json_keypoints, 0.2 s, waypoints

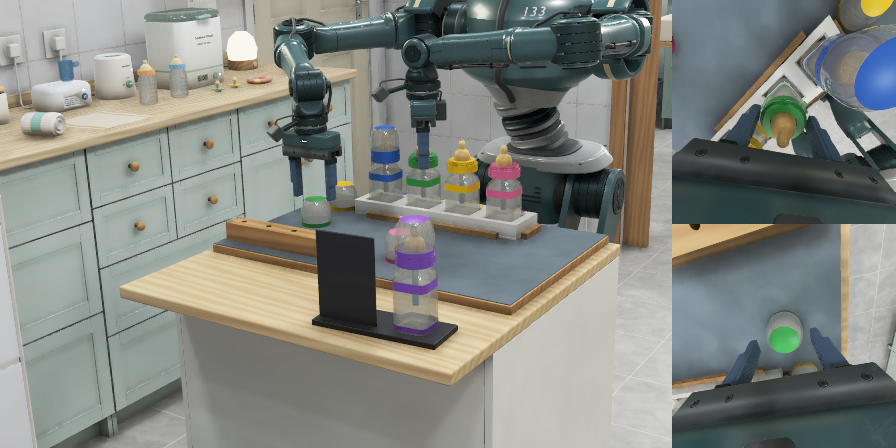R 512 -219 883, 0 1 -100, -1 -100 -1, 70. L 374 -52 938, 0 0 -100, -85 -53 0, 63. Base. Camera 2009 924 1401, -77 -56 -30, -58 81 -4
{"right": {"points": [511.6, -220.3, 1003.3, 512.2, -173.4, 884.0, 511.1, -263.7, 882.7]}, "left": {"points": [373.6, -52.1, 1058.3, 338.6, -74.0, 938.2, 409.4, -29.8, 938.5]}, "base": [0.0, 0.0, 0.000]}

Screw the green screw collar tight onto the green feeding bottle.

{"right": {"points": [511.2, -220.8, 976.5, 511.8, -173.8, 857.2, 510.7, -264.1, 855.8]}, "left": {"points": [373.8, -52.3, 1059.7, 337.0, -75.2, 939.6, 411.2, -28.8, 939.9]}, "base": [0.1, 0.1, 0.000]}
